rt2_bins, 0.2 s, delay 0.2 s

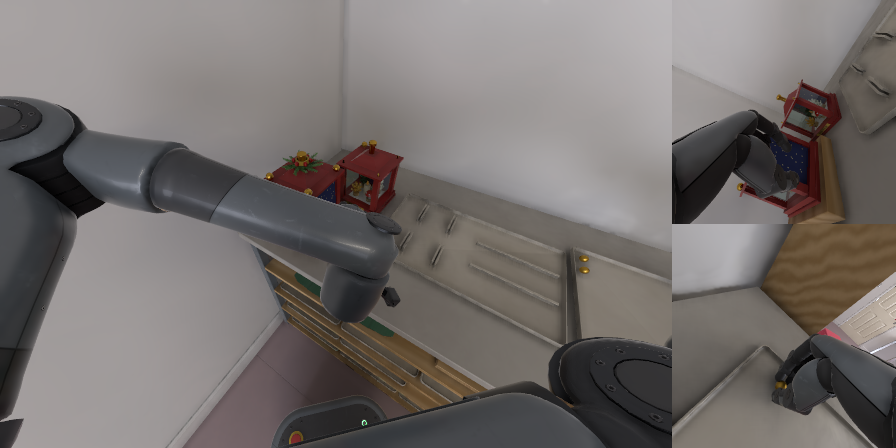R 176 -883 25, 0 1 -100, -58 -82 -1, 10, tips 17 32 124, 25 59 124, 6 58 125, -13 40 59. L 457 -86 145, 61 21 -76, -74 48 -46, 17, tips 17 -23 124, 25 -69 125, 6 -44 75, -13 -40 67. Base. Camera 129 -16 517, 68 -13 -72, -18 -98 0

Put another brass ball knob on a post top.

0 142 147 147 128 128 142 255 128 128 128 128 128 128 128 128 128 128 128 128 128 128 128 128 128 128 211 128 128 128 128 128 128 128 128 128 128 128 128 128 128 128
